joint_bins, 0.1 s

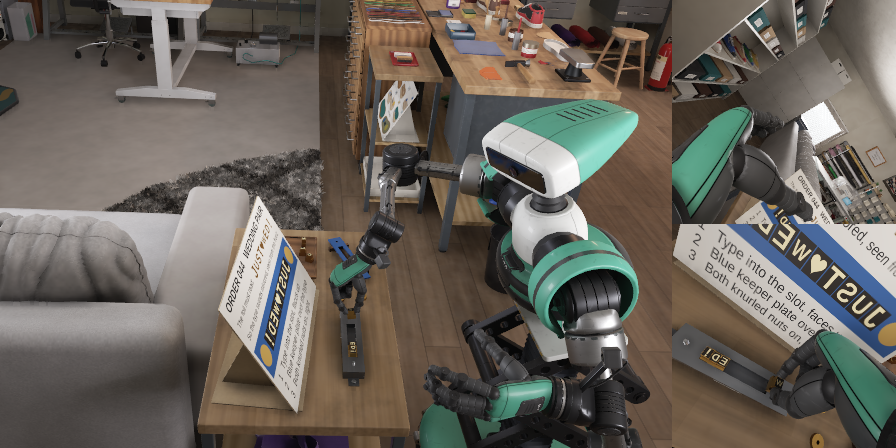R joints 98 35 -86 115 59 -85 86, 493 -18 71, -18 10 -98, 98 -5 -18, 3, tips 15 33 124, 16 59 126, 6 44 68, -10 41 61, -21 40 55. L joints 2 34 70 128 96 -63 71, 401 446 377, 65 -75 11, -76 -65 1, 96, tips 15 12 123, 21 -106 124, 4 -106 125, -13 -107 122, -28 -104 102. Torso joints 150. Base. Camera 678 1100 1029, -10 -84 -54, -99 9 6

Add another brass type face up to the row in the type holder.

127 117 127 119 126 128 130 0 128 128 128 128 128 128 128 128 128 128 128 128 128 128 128 128 128 128 128 128 128 128 255 128 128 128 128 128 128 128 128 128 128 128 128 128 128 128 128 128 128 128
